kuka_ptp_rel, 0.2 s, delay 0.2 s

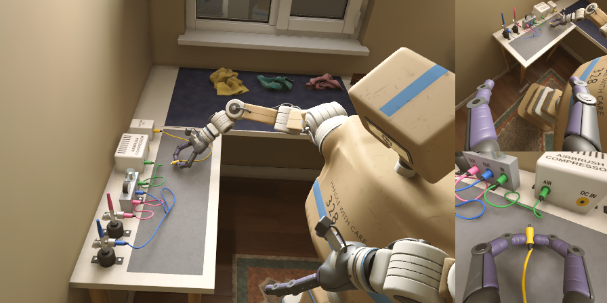R joints -15 54 33 69 -54 5 125, 387 -631 27, 78 11 -61, 13 -99 -1, 7, tips 0 -14 130, 0 10 130. L joints 109 41 -41 141 -78 26 -115, 268 87 389, 24 -66 -71, -85 -50 18, 126, tips 0 75 146, 0 -74 147. Torso joints 483. Base. Camera 523 423 945, -24 -74 -63, -96 26 6

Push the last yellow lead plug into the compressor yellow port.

R: PTP_REL {A1 6.94, A2 -0.11, A3 -3.85, A4 -4.77, A5 3.92, A6 -4.51, A7 1.12}
R: GRIP(0.0)
R: SET_thumb({thumb_x 0.0, thumb_y 2.1, thumb_z -1.0})
R: SET_index({index_x 0.0, index_y -2.0, index_z -1.0})
L: PTP_REL {A1 0.03, A2 0.02, A3 0.04, A4 0.06, A5 0.02, A6 0.03, A7 0.07}
